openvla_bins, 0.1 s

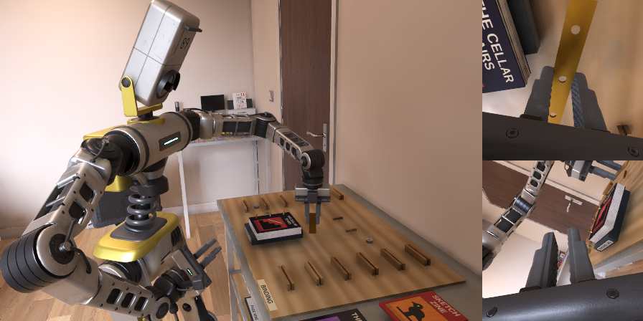R -70 222 904, 58 -42 69, 58 82 1, 13. L 238 197 1172, 5 96 27, 98 0 -20, 21. Base. Camera 604, -5 -96 -27

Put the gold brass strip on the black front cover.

128 128 128 128 128 128 29 122 124 130 130 141 132 0 128 128 128
